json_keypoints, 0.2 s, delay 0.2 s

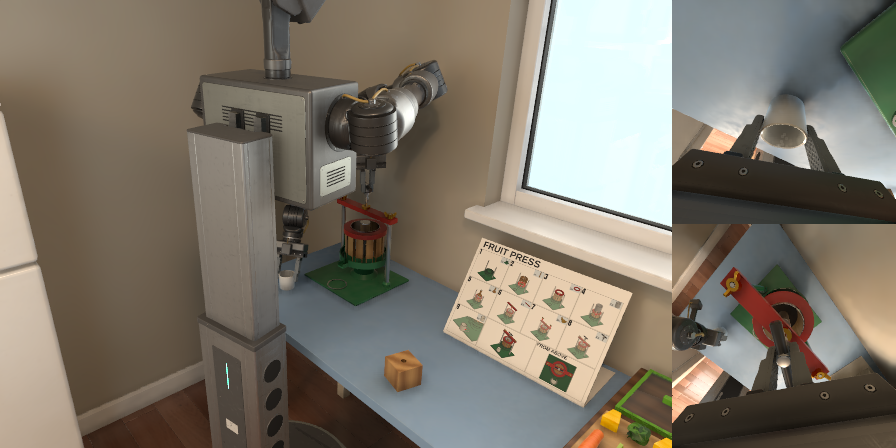R 494 31 1093, 0 0 -100, 76 -65 0, 17. L 263 192 802, -40 -14 -91, 34 -94 0, 55. Base. Camera -875 -874 1667, 73 55 -40, 61 -80 1
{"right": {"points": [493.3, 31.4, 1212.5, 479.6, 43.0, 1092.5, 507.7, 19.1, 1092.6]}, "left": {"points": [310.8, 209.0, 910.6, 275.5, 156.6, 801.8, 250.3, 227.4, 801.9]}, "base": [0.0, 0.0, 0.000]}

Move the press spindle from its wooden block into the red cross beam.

{"right": {"points": [493.2, 31.4, 1199.2, 488.7, 39.9, 1079.2, 497.9, 21.9, 1079.3]}, "left": {"points": [310.6, 208.9, 910.5, 274.7, 158.3, 801.8, 250.8, 225.3, 801.8]}, "base": [0.1, 0.0, 0.000]}
